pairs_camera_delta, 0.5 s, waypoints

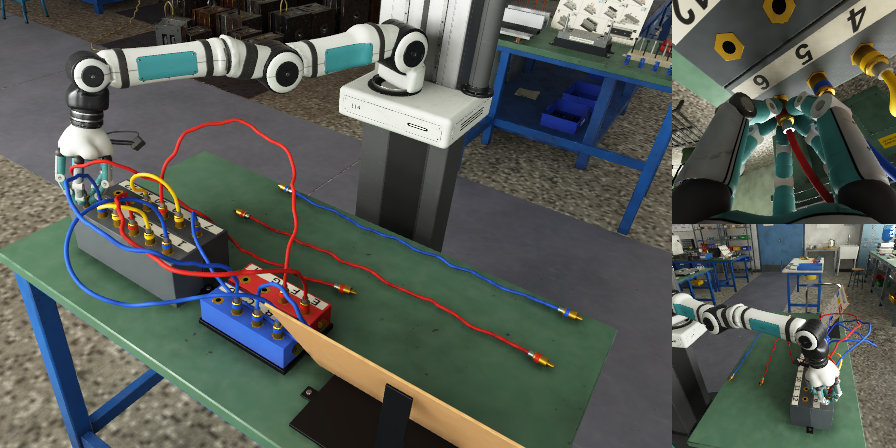R -516 -59 1183, -18 91 37, -49 24 -84, 17, tips 0 -17 147, 17 -5 147, 10 14 148, -9 13 147, -15 -5 147. Base. Camera 798, 6 -82 -57

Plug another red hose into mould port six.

position x=+1 y=+1 z=+0 rotation rx=+0.0 ry=+0.1 rz=+0.1 grip=-17 thumb thumb_x=+0 thumb_y=+22 thumb_z=-14 index index_x=-29 index_y=+10 index_z=-21 middle middle_x=-18 middle_y=-24 middle_z=-21 ring ring_x=+19 ring_y=-26 ring_z=-22 little little_x=+29 little_y=+9 little_z=-21 | base forward=-1 left=+0 turn_left=+0.0
